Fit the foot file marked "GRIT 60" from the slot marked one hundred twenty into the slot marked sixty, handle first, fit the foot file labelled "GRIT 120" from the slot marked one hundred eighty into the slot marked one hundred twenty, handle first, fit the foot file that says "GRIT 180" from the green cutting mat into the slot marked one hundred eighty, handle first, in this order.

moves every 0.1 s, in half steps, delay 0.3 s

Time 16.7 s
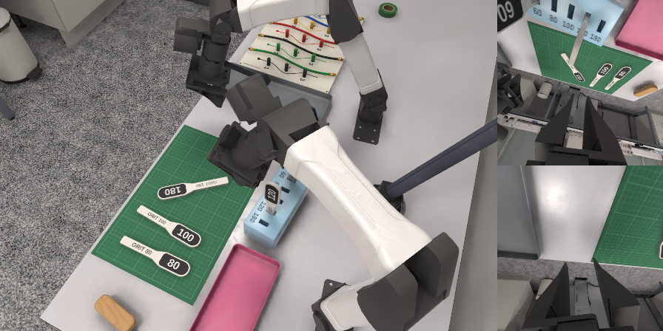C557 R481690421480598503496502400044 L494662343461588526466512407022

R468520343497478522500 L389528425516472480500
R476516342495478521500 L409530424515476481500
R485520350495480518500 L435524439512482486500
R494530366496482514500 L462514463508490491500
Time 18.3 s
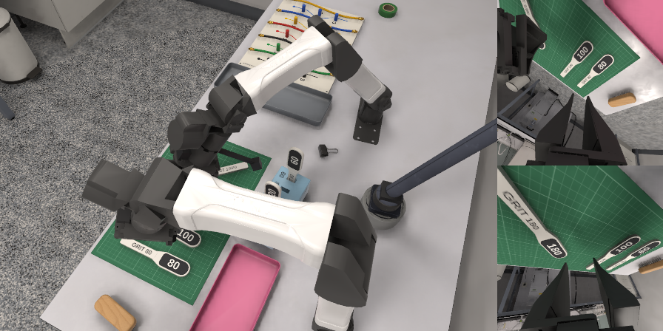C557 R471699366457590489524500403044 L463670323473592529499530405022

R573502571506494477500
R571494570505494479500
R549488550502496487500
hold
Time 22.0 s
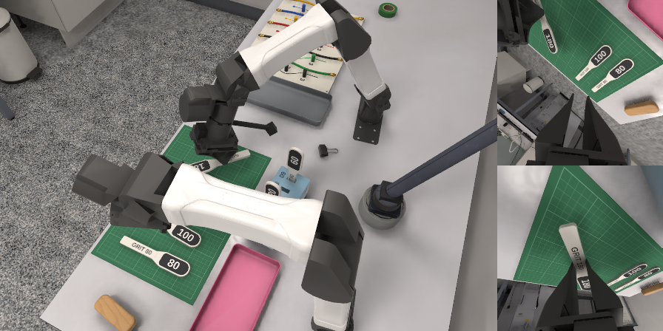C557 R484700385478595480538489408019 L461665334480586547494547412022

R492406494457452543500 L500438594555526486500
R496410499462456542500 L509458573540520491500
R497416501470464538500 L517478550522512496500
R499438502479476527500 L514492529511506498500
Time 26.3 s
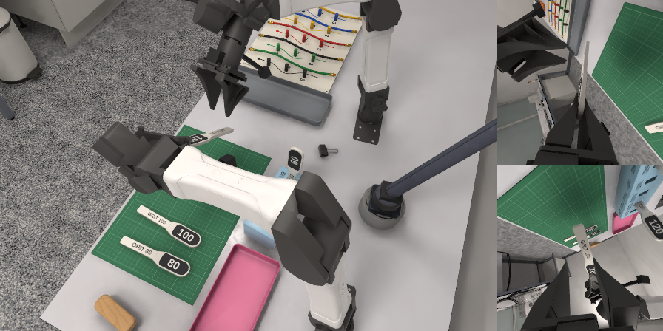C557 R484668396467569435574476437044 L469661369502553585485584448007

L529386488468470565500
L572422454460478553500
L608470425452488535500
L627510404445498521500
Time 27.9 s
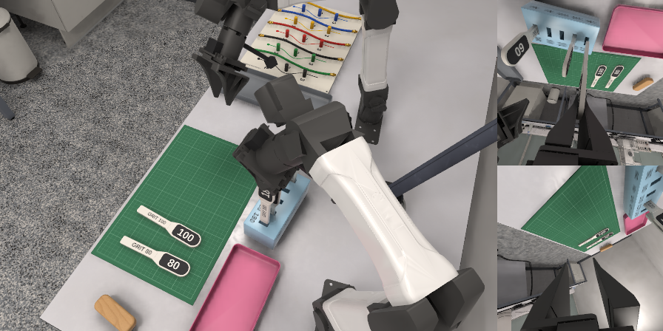C557 R485669403466574443564474428044 L507657336462588527449504414007

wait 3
L499506502
L499510502
L498516503
L495518504
L495518504
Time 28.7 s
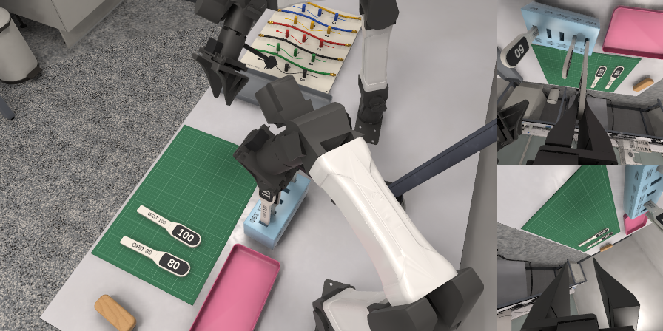C557 R485669403466574443564474428044 L507658336462588527449504414007

L496518502
L497518501
L500518500
L500512500
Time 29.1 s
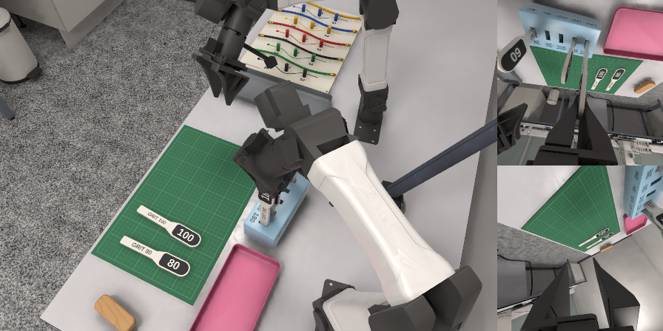C557 R485669403466574443564474428044 L507661337462588527450504414007

hold
hold
hold
L498518499
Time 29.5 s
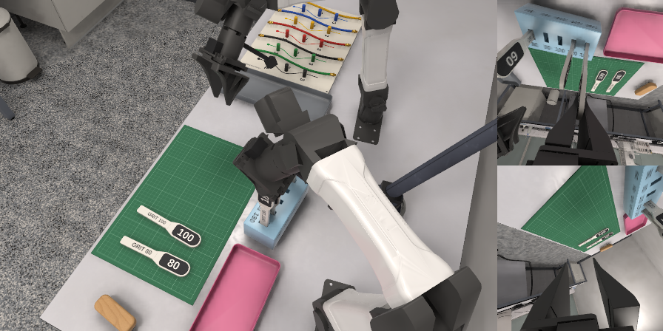C557 R485669403466574443564474428044 L507664337462588527449504414007

L498536499
L498550499
L498552499501498503500
L497544498
L496530499
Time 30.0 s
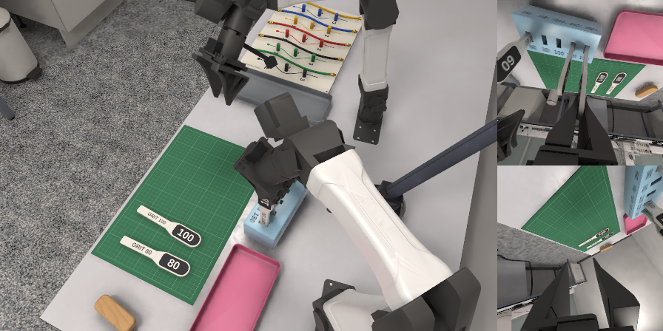C557 R485669403466574443564474428044 L507667337462588527450504414007

L496516499
hold
hold
L498506499500500500515
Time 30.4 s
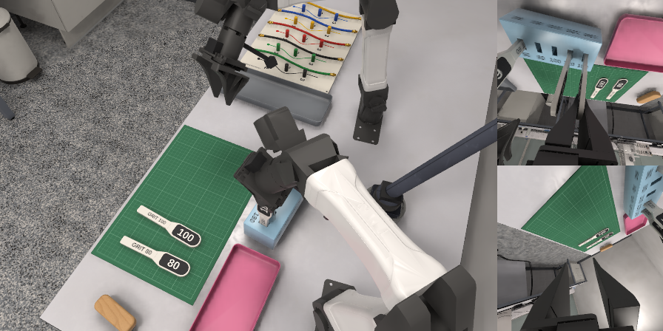C557 R485669403466574443564474428044 L507675337461588527450504414007

hold
hold
hold
L497492501
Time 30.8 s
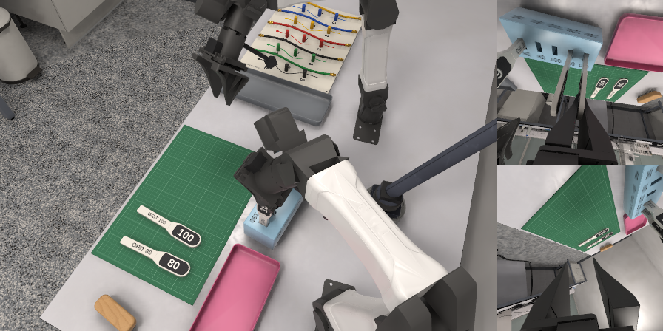C557 R485669403466574443564474428044 L506675337461588527450504414018

L498468503
L495440504500498500500
L489418502502494501500
L472420488502484501500
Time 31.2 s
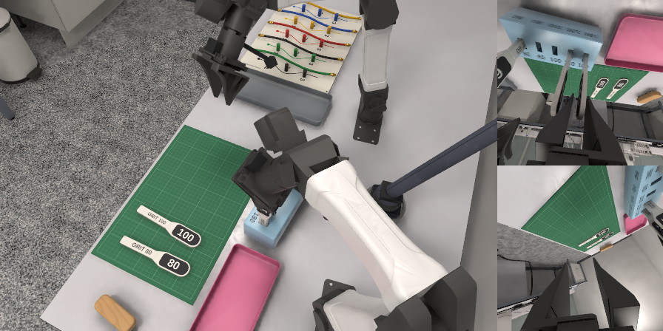C557 R485669403466574443564474428044 L507675337461588527450504414022

L445436463502468504500
L419460434502452504500
L405482408501440503500
L412500395497440498500
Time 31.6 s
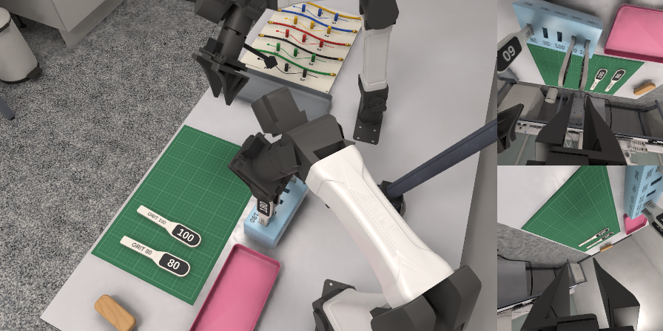C557 R485669403466574443564474428044 L504662336459588526454505411022

L435514392494444494500
L460518413496460492500
L484516446497476493500
hold
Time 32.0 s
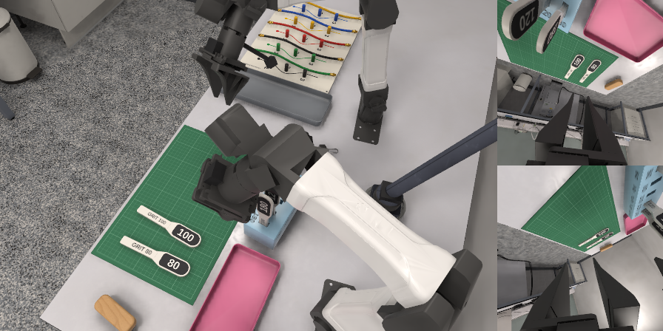C557 R485669403466574443564474428044 L491660324453587513481504402022

hold
hold
hold
hold
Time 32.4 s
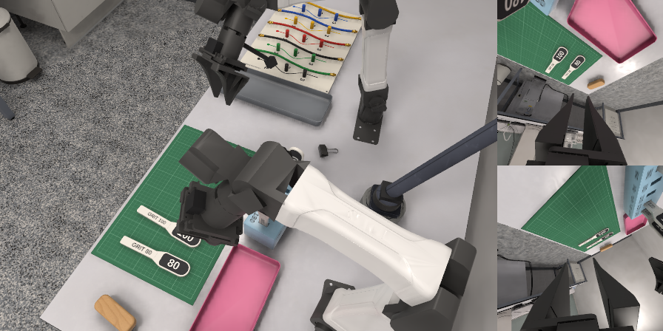C557 R485669403466574443564474428044 L485661313453588503500503400022

hold
hold
hold
hold
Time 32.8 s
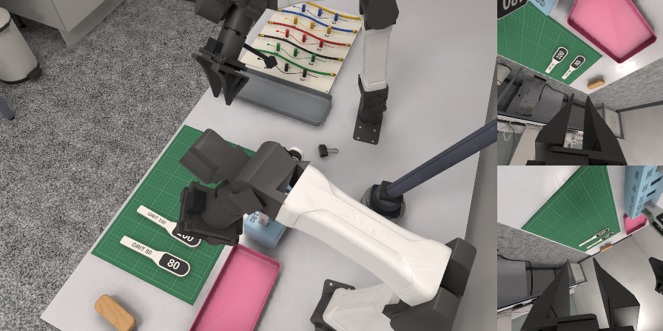C557 R485669403466574443564474428044 L485661313453588503500503400022

hold
hold
hold
hold
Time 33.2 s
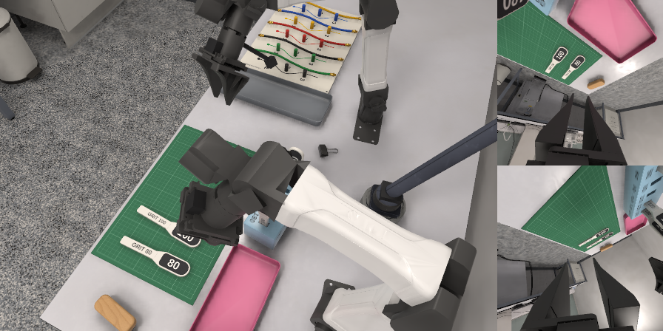C557 R485669403466574443564474428044 L485661313453588503500503400022

hold
hold
hold
hold
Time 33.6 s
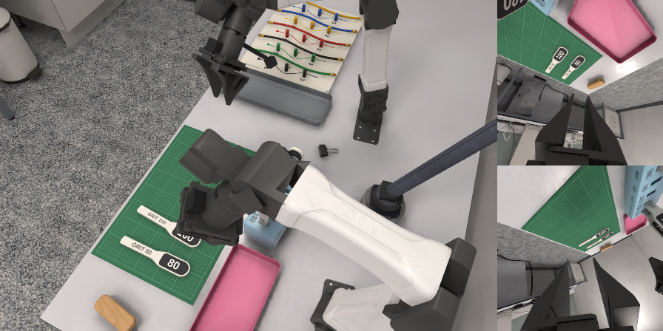C557 R485669403466574443564474428044 L485661313453588503500503400022

done
